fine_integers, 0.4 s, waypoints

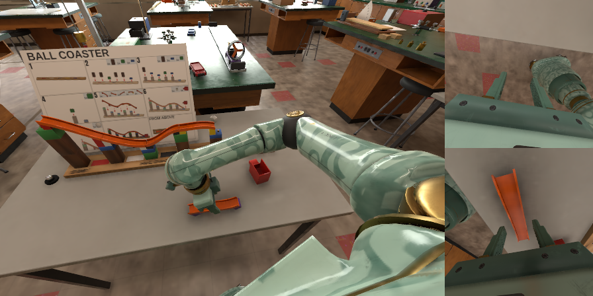R 386 -142 816, -10 -30 -95, 94 -34 1, 55. L 396 334 961, 1 -1 -100, -43 -90 0, 50. Base. Head -29 46. Camera 153 -39 1331, 60 -34 -72, -49 -87 0
38585,-14227,81599,23927,16863,-3795,5529,39589,33352,96077,30608,-6862,156,5046,0,0,0,-5138,8065

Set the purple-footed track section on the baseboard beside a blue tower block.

38560,-14152,78310,24103,16841,-3753,5529,39598,33337,96078,30609,-6864,154,5046,-4,-12,0,-5138,8065
